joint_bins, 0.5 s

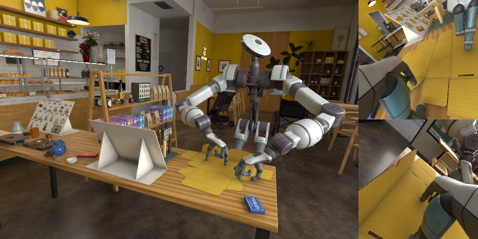R joints 74 37 -67 92 81 -56 -51, 698 -36 21, 15 1 -99, -1 100 1, 69, tips 21 -4 153, 20 117 155, 9 54 86. L joints 83 44 -78 77 96 -35 -36, 823 175 14, 9 -12 -99, -58 80 -15, 34, tips 23 -20 139, 24 -96 141, 8 -54 93. Torso joints 473. Base. Camera 1881 375 530, -84 -49 -21, -51 86 4

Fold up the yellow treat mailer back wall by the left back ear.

128 128 128 128 128 128 128 115 128 123 128 127 132 128 128 128 128 127 128 129 127 128 128 127 73 128 128 128 128 128 128 128 128 128 128 128 128 128
